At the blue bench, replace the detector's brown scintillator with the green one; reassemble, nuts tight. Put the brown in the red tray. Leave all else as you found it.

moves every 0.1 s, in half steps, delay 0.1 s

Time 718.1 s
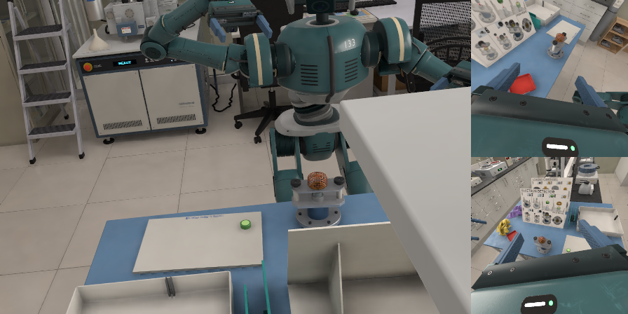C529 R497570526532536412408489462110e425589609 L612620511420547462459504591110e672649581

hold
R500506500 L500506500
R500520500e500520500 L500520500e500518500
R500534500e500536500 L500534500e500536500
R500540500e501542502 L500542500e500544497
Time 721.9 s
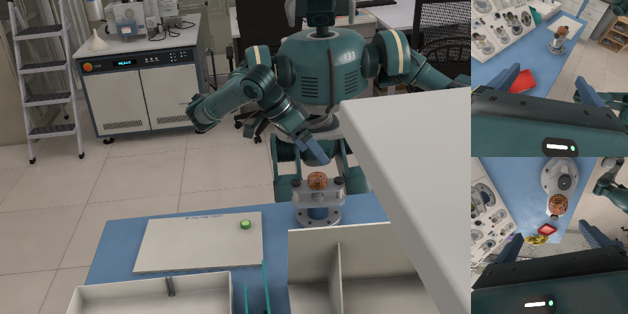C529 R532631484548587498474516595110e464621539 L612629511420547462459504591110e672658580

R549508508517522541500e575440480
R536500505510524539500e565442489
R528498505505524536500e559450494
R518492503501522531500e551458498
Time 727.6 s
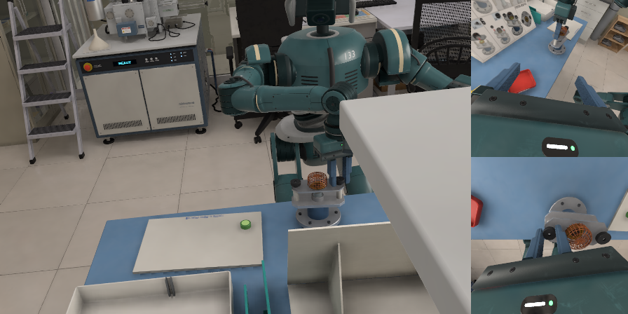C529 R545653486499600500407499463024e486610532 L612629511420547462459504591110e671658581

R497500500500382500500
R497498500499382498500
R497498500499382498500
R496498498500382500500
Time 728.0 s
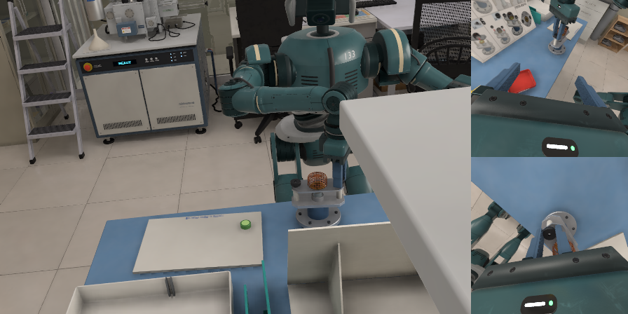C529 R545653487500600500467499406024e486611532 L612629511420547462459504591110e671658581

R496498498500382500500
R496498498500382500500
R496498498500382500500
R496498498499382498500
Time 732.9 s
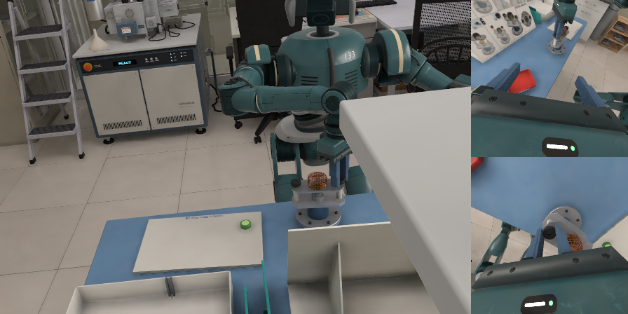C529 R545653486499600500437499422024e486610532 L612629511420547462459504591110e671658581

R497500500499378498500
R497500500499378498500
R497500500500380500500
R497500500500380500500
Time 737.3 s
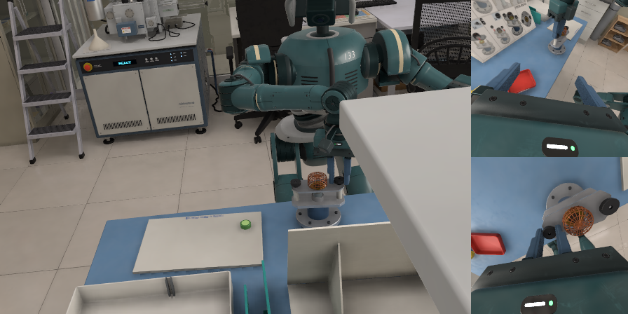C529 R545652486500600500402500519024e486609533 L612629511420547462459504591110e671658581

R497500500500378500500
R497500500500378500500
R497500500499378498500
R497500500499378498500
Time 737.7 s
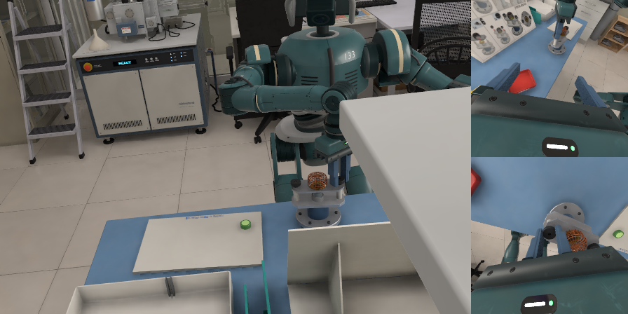C529 R545652486500600500422500438024e486610532 L612629511420547462459504591110e671658581

R497500500499380498500
R497500500500380500500
R497498500500378500500
R497498500500378500500
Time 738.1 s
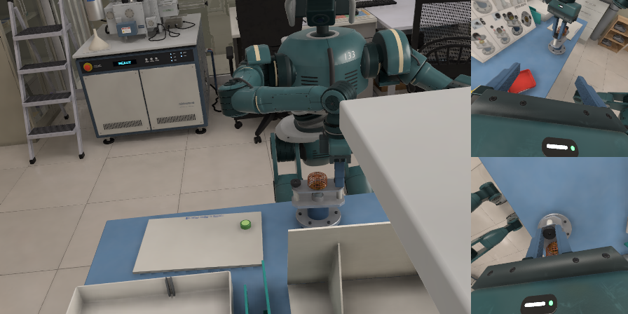C529 R545652486500600500496500400024e486611532 L612629511420547462459504591110e671658581

R497498500500378500500
R497498500499378498500
R497498500499380498500
R497498500499380498500
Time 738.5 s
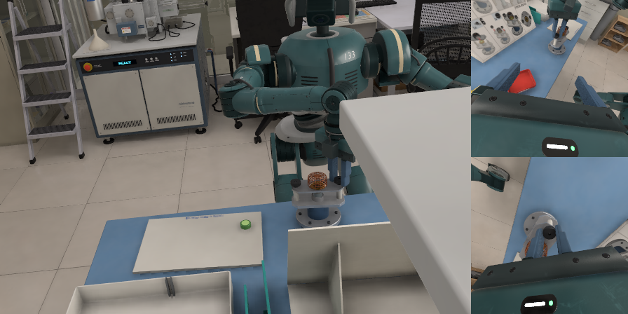C529 R545652486500600500574500433024e486612532 L612629511420547462459504591110e671658581

R497498500500378500500
R497498500500378500500
R497498500499388498500
R497498500499428498500
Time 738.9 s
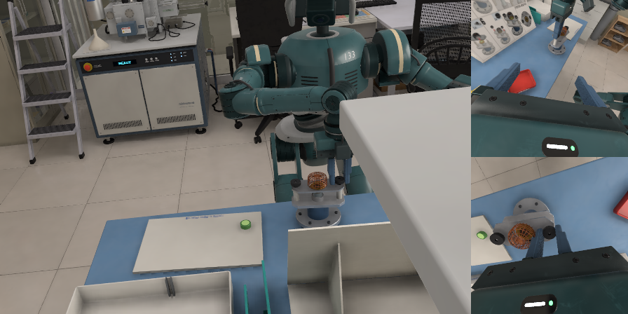C529 R545652486499600500599501513024e487612532 L612629511420547462459504591110e671658581

R497498500500470500500
hold
hold
R497498500500512500515
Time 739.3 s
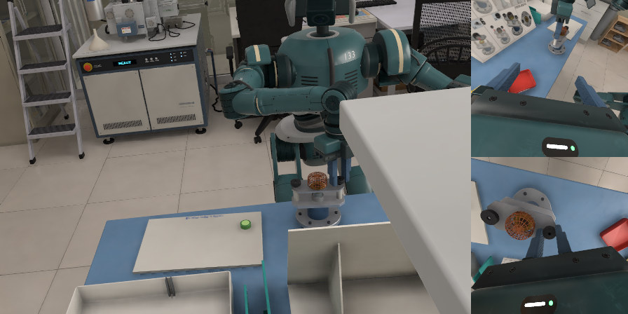C529 R545652486500600500590500543024e486612532 L612629511420547462459504591110e671658581

R497498500500528500506
R497498500500564500500
R498500501500598503500
R500500500501614502500
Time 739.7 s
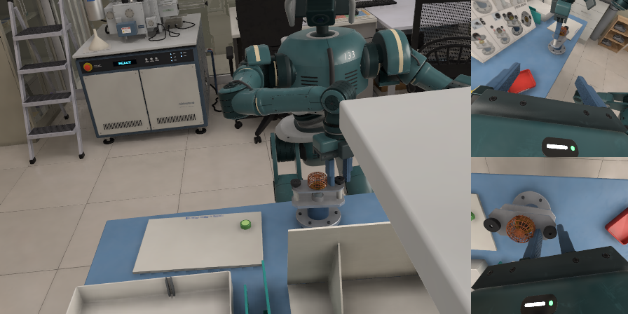C529 R544652486500600500598500521030e486612532 L612629511420547462459504591110e671658581

R502500499500618500500
R500500500500618500500
R500500500501618502500e497492503
R500500500501618502500
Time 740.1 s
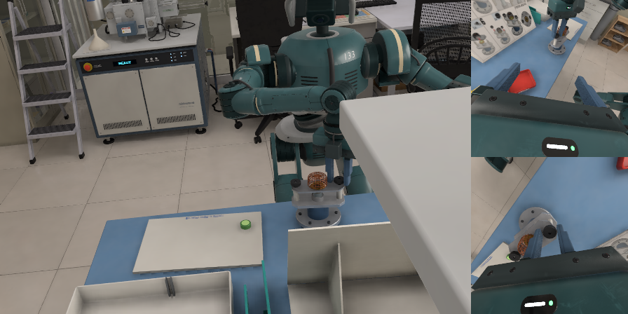C529 R544652486500600500581500441030e486612532 L612629511420547462459504591110e671658581

R501500502501618502500
R501502502500618500500
R500500500500618500500
R499500498500618500500
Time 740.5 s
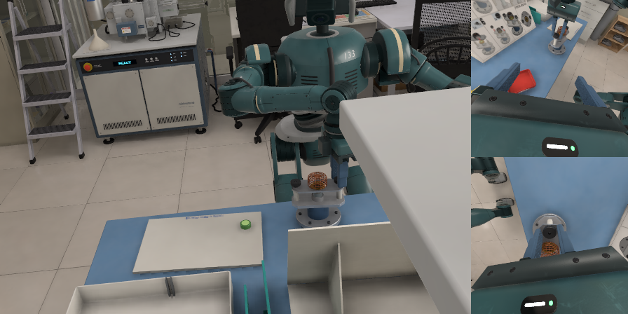C529 R544652487500600500509500400030e486611532 L612629511420547462459504591110e671658581

R500500500501618502500
R500502500501618502500
R500500500501618502500
R500500500500618500500
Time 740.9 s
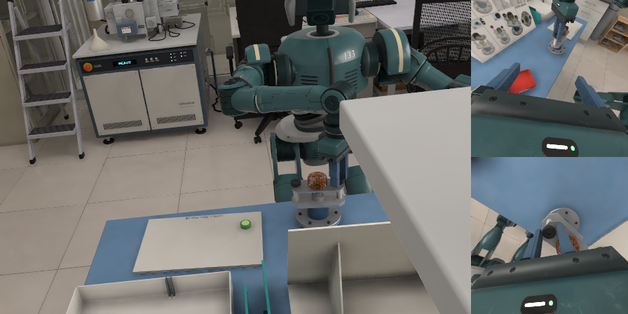C529 R544652486500600500431500428030e486610532 L612629511420547462459504591110e671658581

R500500500498618501500
R500500500501618502500
R500500500501618502500
R500500500501618502500
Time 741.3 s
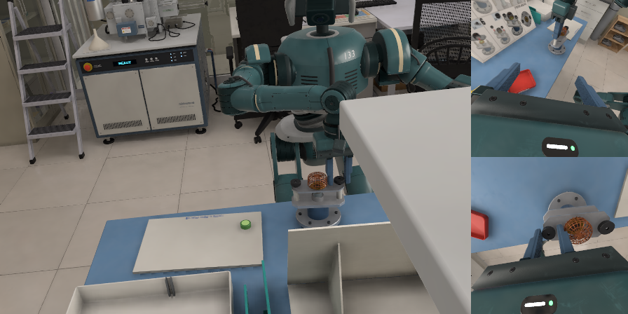C529 R544652486500600500400500505030e486610532 L612629511420547462459504591110e671658581

R500500500501610502491
R500500500500564500500
R500500500500506500500
R498500501500446500500
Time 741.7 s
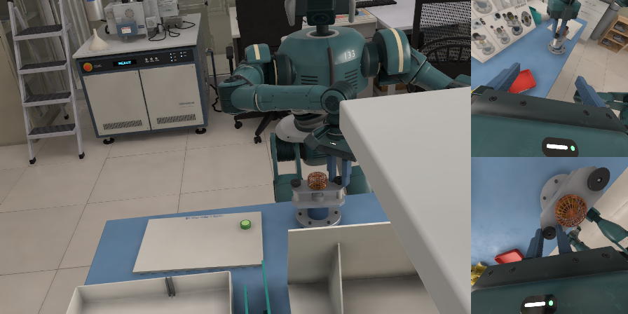C529 R544652486500600500427500569024e486609532 L612629511420547462459504591110e671658581

R498500501500404500500
R498500501500384500496
R498500501499380498500
R498500501499380498500
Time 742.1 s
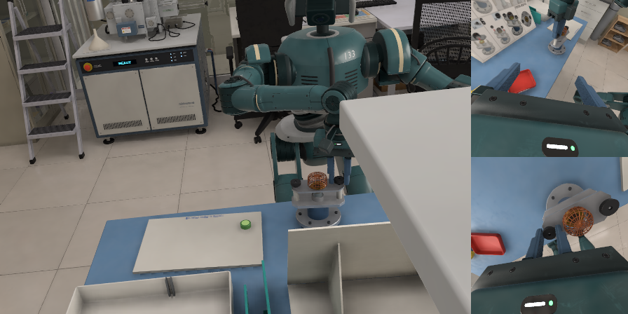C529 R544652486499600500402499519024e486610532 L612629511420547462459504591110e671658581

R498500501499378498500
R498500501500378500500
R496500501500380500500
R496500501500380500500
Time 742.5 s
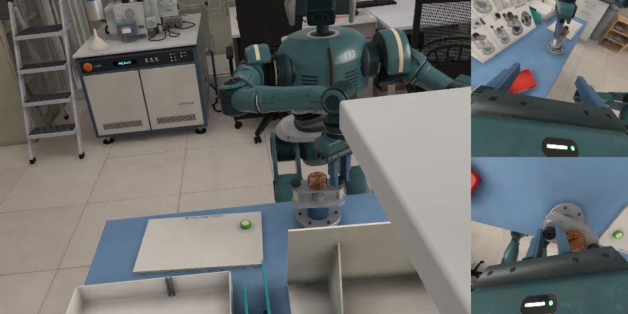C529 R545652486500600499422499437024e486610532 L612629511420547462459504591110e671658581

R496500501500378500500
R497500500500378500500
R497500500500380500500
R497500500500380500500
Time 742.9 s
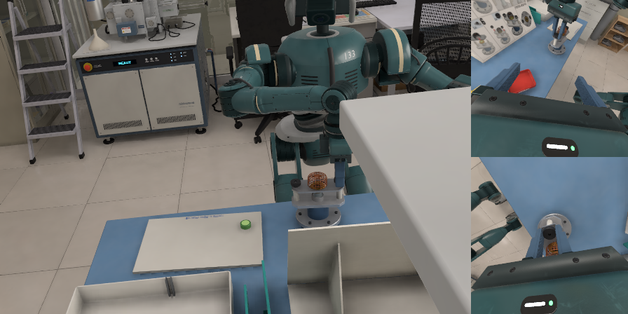C529 R545652486500600500497500400024e486611532 L612629511420547462459504591110e671658581

R497500500500380500500
R497500500500380500500
R497500500500380500500
R497500500499380498500
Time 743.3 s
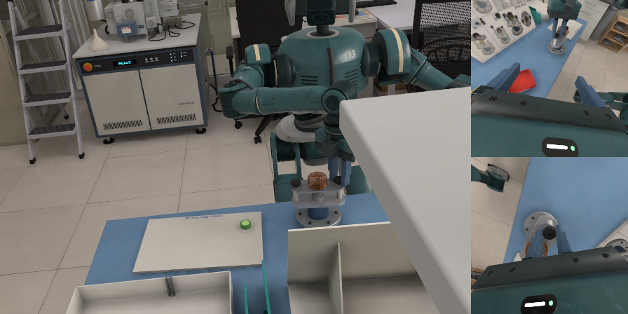C529 R545652487500600500574500433024e486612532 L612629511420547462459504591110e671658581

R497500500499380498500
R497498500500380500500
R497498500500388500500
R497498500500428500500
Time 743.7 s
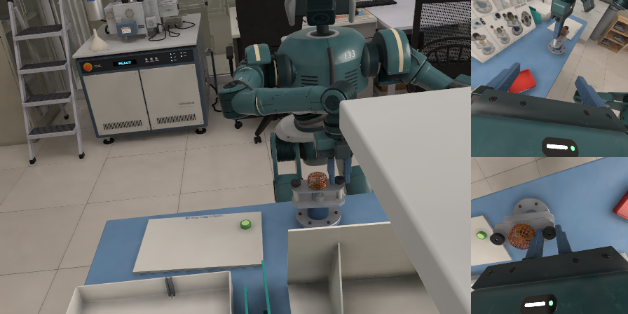C529 R545652487500600500599500513024e486612532 L612629511420547462459504591110e671658581

R499498498500472500500
hold
hold
R499498498500512500515
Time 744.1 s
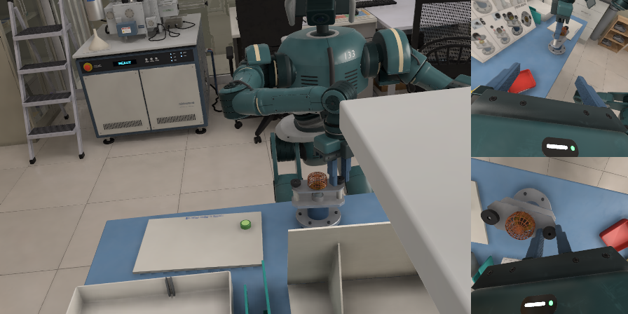C529 R544652487500600500590500544024e486612532 L612629511420547462459504591110e671658581

R497498500498530501506
R500500500498566501500
R498502501501598502500
R500500500500614500500
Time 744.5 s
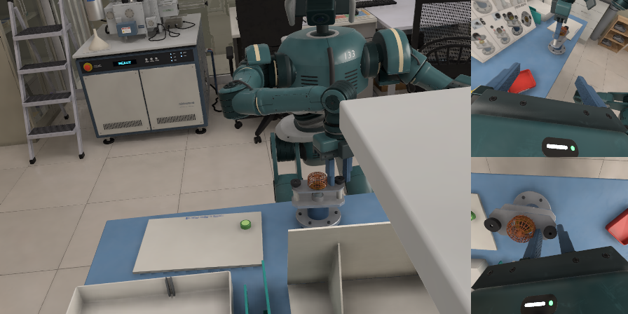C529 R544652486499600500598501521030e486612532 L612629511420547462459504591110e671658581

R500500500500618500500e500490500
R500500500500618500500
R500500500501618502500
R500500500501618502500
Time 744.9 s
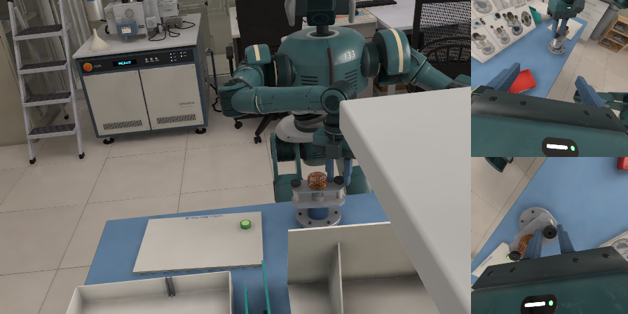C529 R544652486499600500581500442030e486611532 L612629511420547462459504591110e671658581

R500500500500618500500
R500500500500618500500
R500500500500620500500
R500500500501620502500
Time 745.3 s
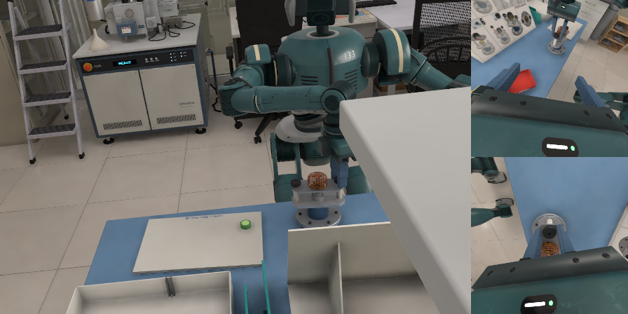C529 R544652486500600500509500400030e486610532 L612629511420547462459504591110e671658581

R500500500501618502500
R500500500501618502500
R500500500498618501500
R500500500498618501500
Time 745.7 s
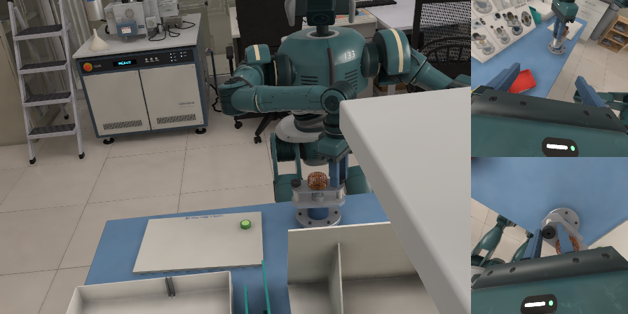C529 R544652486499600500431500428030e486610532 L612629511420547462459504591110e671658581

R500500500500618500500
R500500500501618502500
R500500500501618502500
R500500500500618500500
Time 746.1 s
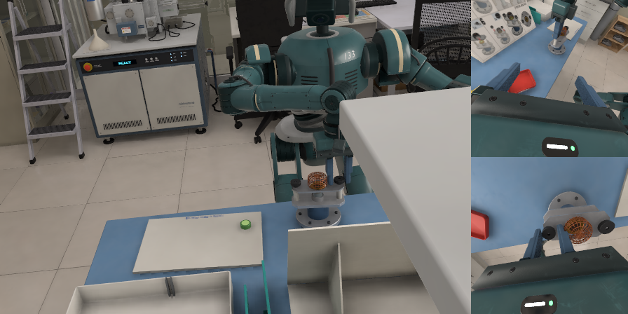C529 R544652486499600500400499505030e486609532 L612629511420547462459504591110e671658581

R500502500500608500490
R500502500500564500500
R501500502500506500500
R498500501500446500500
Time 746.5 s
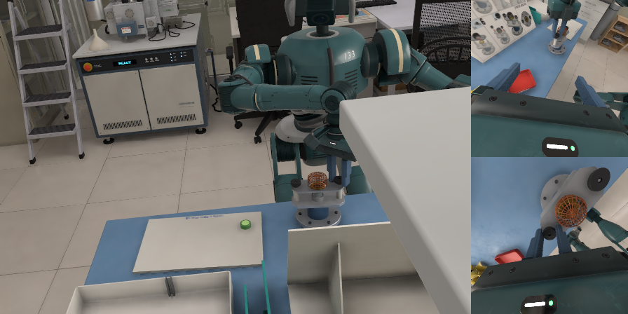C529 R544652486500600499427500569025e486609533 L612629511420547462459504591110e671658581

R498500501500404500500
R498500501500384500500
R498500501500378500500
R498500501500378500500
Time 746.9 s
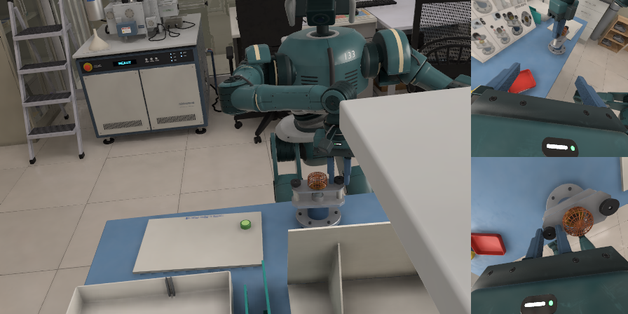C529 R544652486500600500402500519024e486609532 L612629511420547462459504591110e671658581

R498500501500378500500
R497500503500380500500
R497500503500380500500
R496500501502378499500
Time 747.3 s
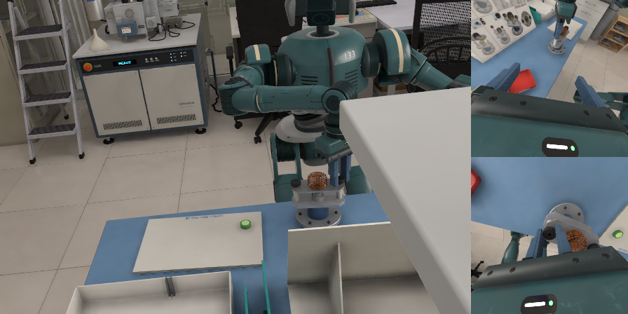C529 R545652486499600499422499438024e486610532 L612629511420547462459504591110e671658581

R496500501502378499500
R496500501500378500500
R496500501500380500500
R496500498500380500500
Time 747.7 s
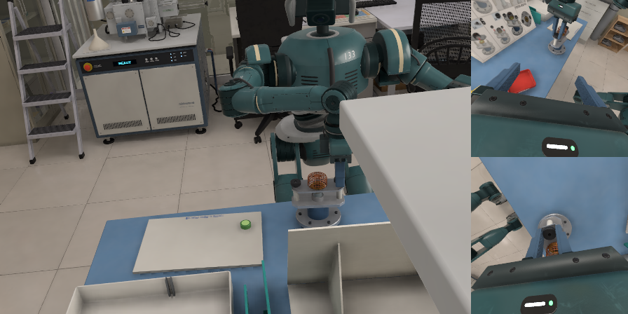C529 R545652487500600500497500400024e486611532 L612629511420547462459504591110e671658581

R496500498500380500500
R496500498499378498500
R496498498499378498500
R496498498499380498500
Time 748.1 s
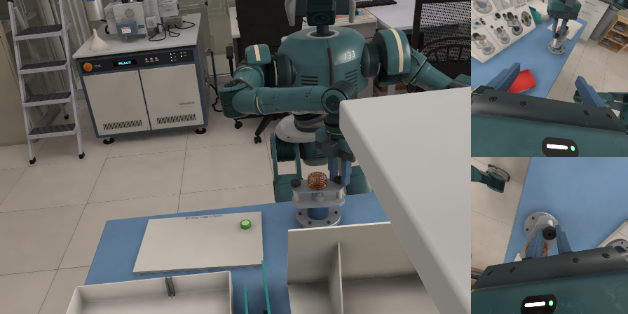C529 R545652487500600500574500433024e486612532 L612629511420547462459504591110e671658581

R496498498497380500500
R497498497497380500500
R497498497500386500500
R497498497500426500500
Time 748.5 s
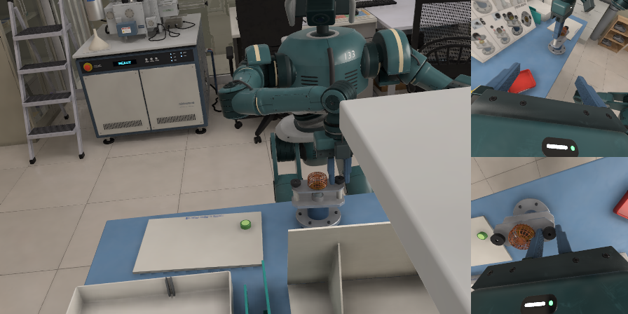C529 R545652487500600500599500512024e486612532 L612629511420547462459504591110e671658581

hold
R499498498499494498500
hold
hold
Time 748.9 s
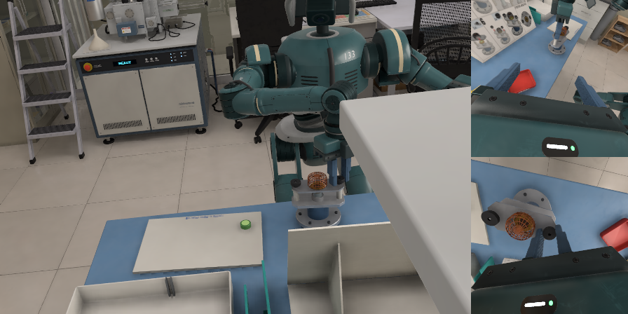C529 R544652487499600500590500543024e486612532 L612629511420547462459504591110e671658581

R499498498500512500514
R499498498500528500505
R499500498500564500500
R500500500501596502500
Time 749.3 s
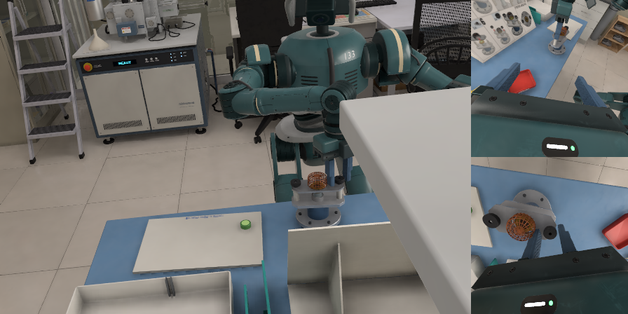C529 R544652486500600500594500535031e486612532 L612629511420547462459504591110e671658581

R500500500501614502500
R500500500498618501500
R500500500498618501500e498488501
R500500500500618500500
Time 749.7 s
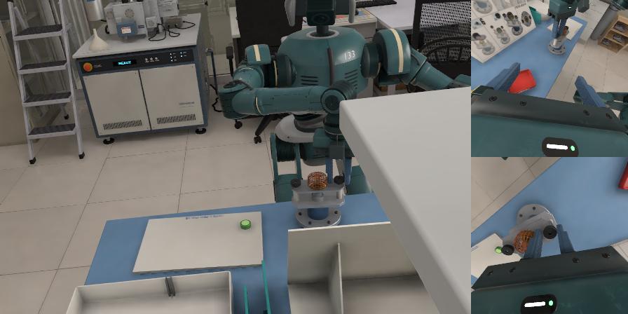C529 R544652486499600500592501460029e486612532 L612629511420547462459504591110e671658581

R500500500502618499500
R500500500501618502500
R500500500501618502500
R501500502500618500500
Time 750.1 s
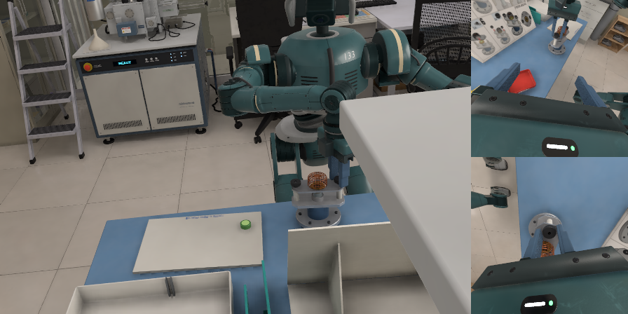C529 R544652486499600500530500405029e486610532 L612629511420547462459504591110e671658581

R500500500500618500500
R500500500501618502500
R500500500501618502500
R500500500500618500500
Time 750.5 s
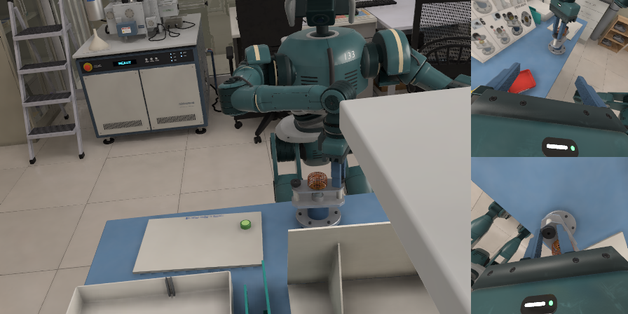C529 R544652486500600500448500415029e486610532 L612629511420547462459504591110e671658581

R500500500498620501500
R500500500501620502500
R500500500501618502500
R500500500501618502500
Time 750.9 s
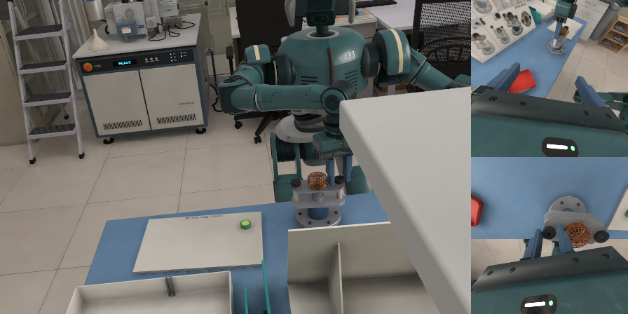C529 R544652486500600500401500484029e486609533 L612629511420547462459504591110e671658581

R500500500500618500500
R500500500500610500491
R500500500500562500500
R500500500500506500500
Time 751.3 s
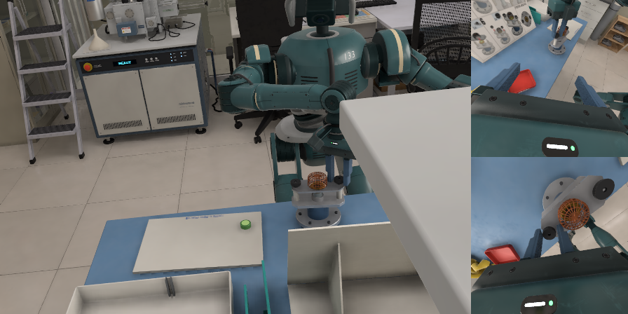C529 R544652486500600500422500563029e486608533 L612629511420547462459504591110e671658581

R498500501500446500500
R498500501500404500500
R498500501500384500500
R498500501500380500500
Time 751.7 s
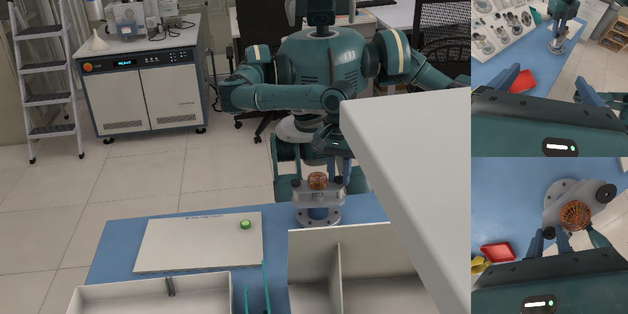C529 R544652486500600500408500539024e486609533 L612629511420547462459504591110e671658581

R498500501500378500500
R498500501499378498500
R497500500499380498500
R497500500500380500500
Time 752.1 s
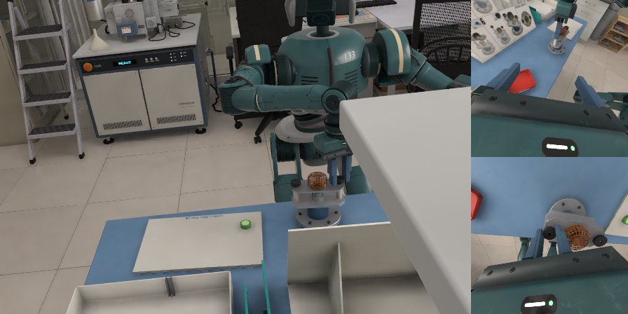C529 R545652486499600500410499455024e486610532 L612629511420547462459504591110e671658581

R497500500500380500500
R497500500500380500500
R497500500500380500500
R497500500500378500500
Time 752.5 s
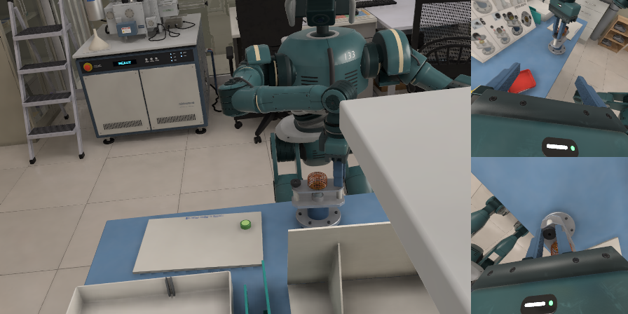C529 R545652486500600500475500403024e486611532 L612629511420547462459504591110e671658581

R496498498500380500500
R496498498500380500500
R496498498499380498500
R497500500499380498500
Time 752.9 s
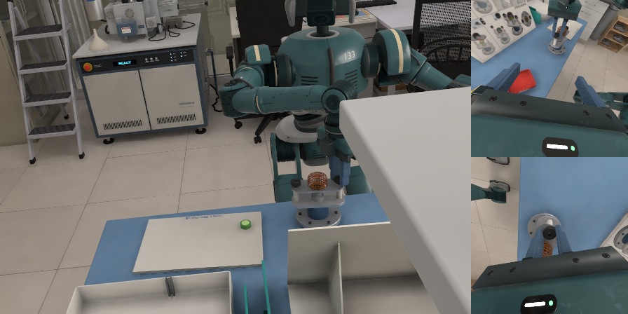C529 R545652487499600500558500418024e486611532 L612629511420547462459504591110e671658581

R497500500500380500500
R497500500500380500500
R499500498500380500500
R499498498499388498500
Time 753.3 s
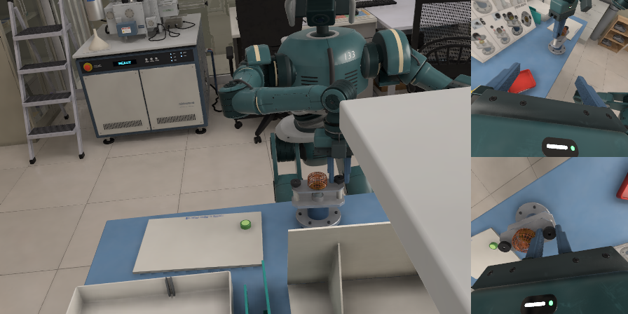C529 R544652487500600500600500491024e486612532 L612629511420547462459504591110e671658581

R499498498497428500500
R499500498498472501500
hold
hold
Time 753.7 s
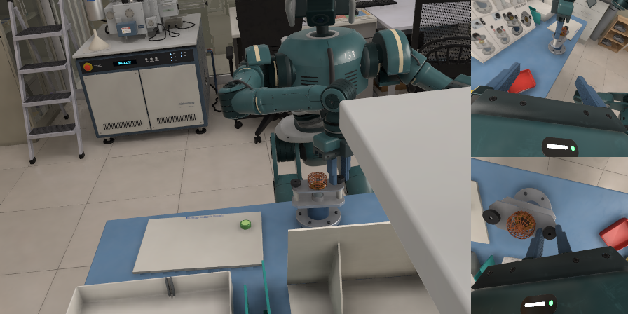C529 R544651487500600500590501544024e486612532 L612629511420547462459504591110e671658581

hold
R499496498
R499492498
R499490498
R499488498
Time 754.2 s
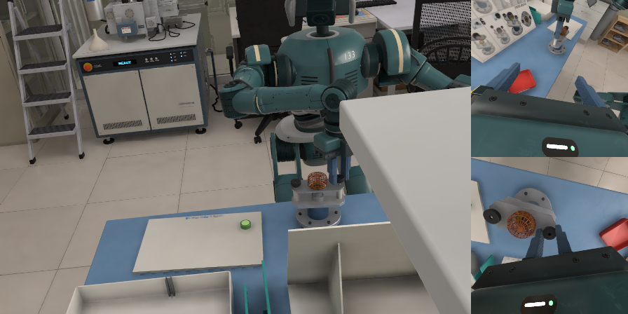C529 R544651487499600500590501544024e487612532 L612629511420547462459504591110e671658581

R499488498
R500490500
hold
R501498502
